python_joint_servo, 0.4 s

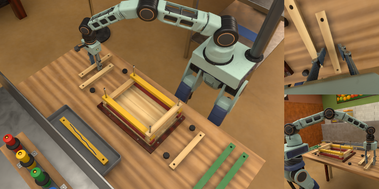R joints 56 70 -6 52 6 58 -60, 381 -562 25, 0 0 -100, -2 -100 0, 52. Torso joints 401. Base. Camera 940 347 1154, -42 -40 -81, -68 73 -1
arm.servo_j([0.969, 1.228, -0.098, 0.915, 0.108, 1.006, -1.041])
arm.gripper.move(0.052)
torso.move(0.401)
base.move(0.000, 0.000, 0.000)

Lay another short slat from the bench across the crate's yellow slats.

arm.servo_j([0.969, 1.227, -0.097, 0.916, 0.108, 1.006, -1.041])
arm.gripper.move(0.009)
